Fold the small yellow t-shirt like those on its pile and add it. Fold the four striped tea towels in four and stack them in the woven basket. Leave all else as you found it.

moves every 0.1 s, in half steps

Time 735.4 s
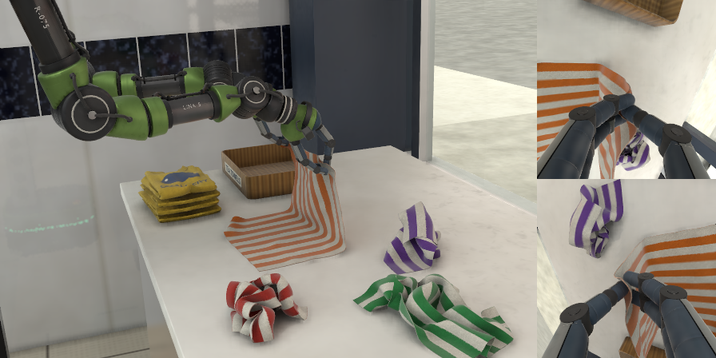C518 R526613608542590514413544478000t500495646i512505648m488505647e411563553 L505612671542589514582455535000t500502644i512501646m488497648e380564648

L504506501
L498500499501502502500
hold
hold
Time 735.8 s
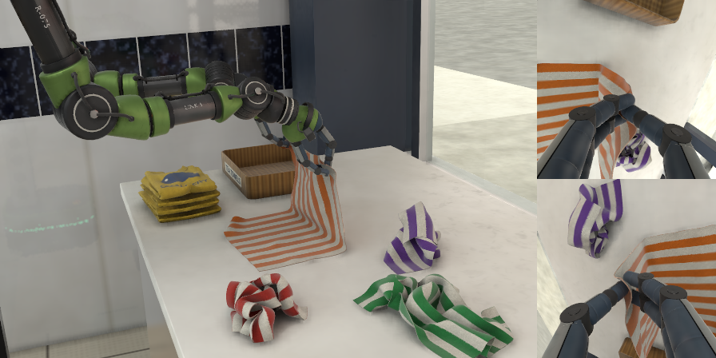C518 R526613608542590514413544478000t500495646i512505648m488505647e412563554 L505613671542590514583456534000t500502644i512501646m488497648e381563648

L500500500500500500500
hold
hold
hold
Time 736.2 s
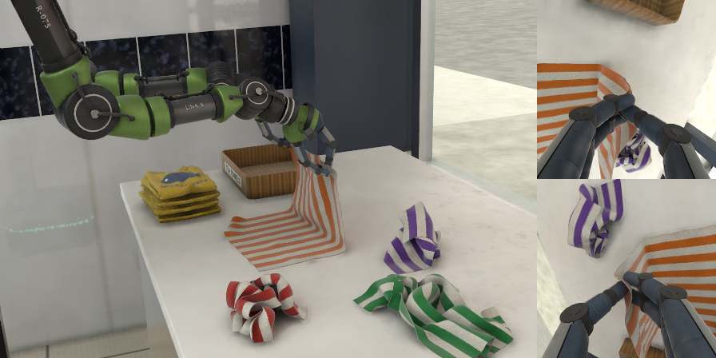C518 R526613608542590514413544478000t500495646i512505648m488505647e412563554 L505613671542590514583456535000t500502644i512501646m488497648e381563648

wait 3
R498498499 L498498499
hold
hold
R479482493501500496500 L479480493501500496500
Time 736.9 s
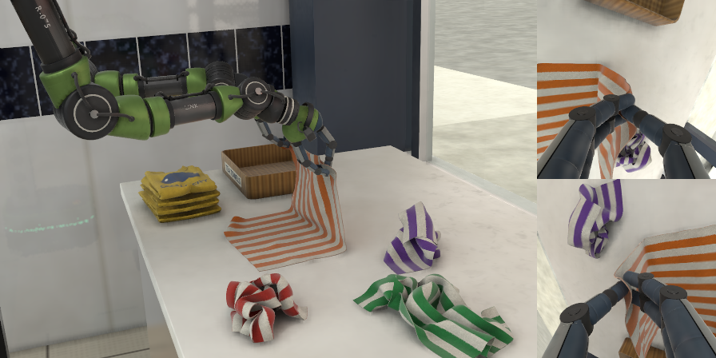C518 R526613608542590514413544478000t500495646i512505648m488505647e412563554 L505613671542590514583456535000t500502644i512501646m488497648e381563648

R463464488502500491500 L463464488502500491500
R449450483503500489500 L449452483505500488500
R445444482504500486500 L443446481504500486500
R443444483504500486500 L443446483504500486500
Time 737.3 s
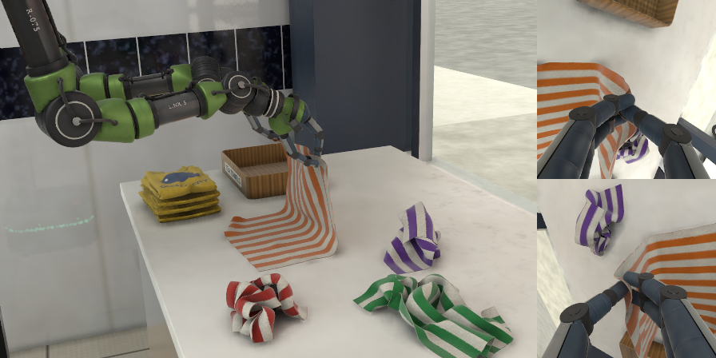C518 R519606606547587515416549479000t500495646i512505648m488505647e405565550 L498606668547587516580450534000t500502644i512501646m488497648e373565647

R445446482504500486500 L445446482504500486500
R447446482504500486500 L445446482504500486500
R447446482504500486500 L445446482504500486500
R445446482504500486500 L445446482504500486500
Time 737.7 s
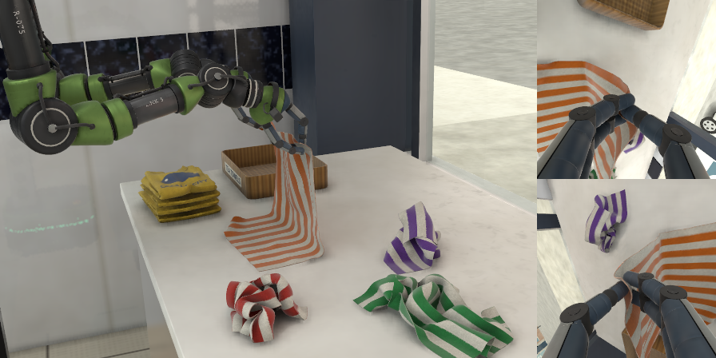C518 R511598603553583517419556480000t500495646i512505648m488505647e395567544 L490597666553583517576444532000t500502644i512501646m488497648e362567646

R443446481504500486500 L443446483504500486500
R443446481506500486500 L443446481506500486500
R443446481506500484500 L443446481506500484500
R443448481506500484500 L443448481506500484500
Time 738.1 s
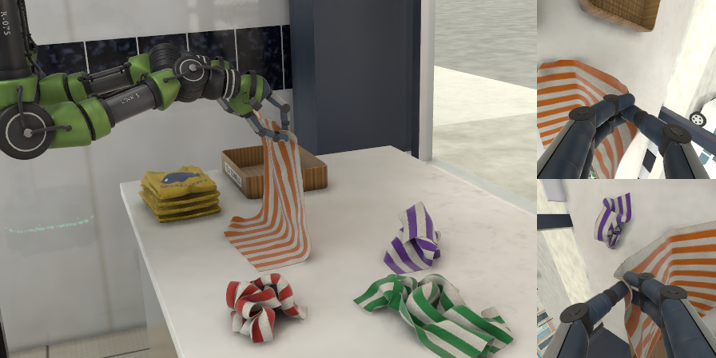C518 R502589601560578520424563482000t500495646i512505648m488505647e386567538 L482589663560578520571437531000t500502644i512501646m488497648e351567646

R443448481505500482500 L443448481505500482500
R443448481506500484500 L443448481505500482500
R443448481505500482500 L443448481505500482500
R443448481505500482500 L443448481506500484500
